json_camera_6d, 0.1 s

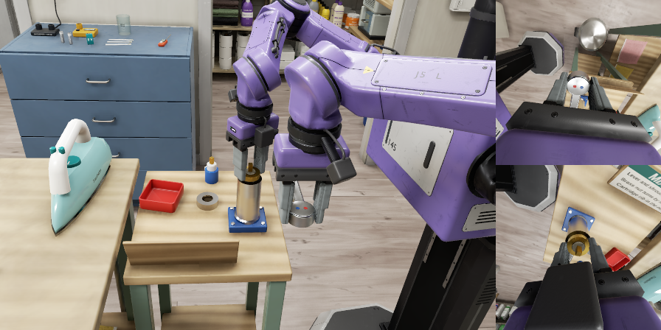R 4 9 874, -6 84 54, -80 29 -53, 40. L 80 71 627, -5 84 54, -100 0 -9, 41. Base. Camera 623, 5 -84 -54
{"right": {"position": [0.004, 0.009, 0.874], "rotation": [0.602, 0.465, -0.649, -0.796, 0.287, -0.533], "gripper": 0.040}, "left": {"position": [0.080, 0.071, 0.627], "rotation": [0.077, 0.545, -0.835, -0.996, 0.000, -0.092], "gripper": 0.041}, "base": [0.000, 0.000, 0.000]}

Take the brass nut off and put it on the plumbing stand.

{"right": {"position": [0.005, 0.009, 0.870], "rotation": [0.970, 0.172, -0.175, -0.240, 0.516, -0.822], "gripper": 0.030}, "left": {"position": [0.081, 0.071, 0.626], "rotation": [0.078, 0.546, -0.834, -0.996, -0.001, -0.093], "gripper": 0.031}, "base": [0.000, 0.000, 0.000]}
